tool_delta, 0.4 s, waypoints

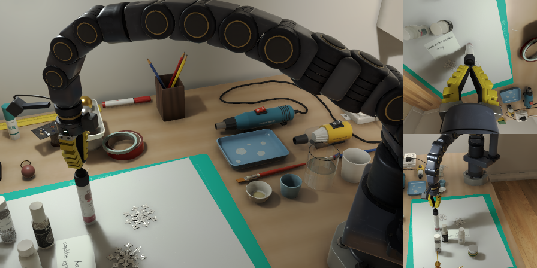R -224 523 668, -1 100 0, 20 0 98, 0. Camera 1440, 0 58 82, 100 0 0

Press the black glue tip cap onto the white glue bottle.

R500500500501500500524
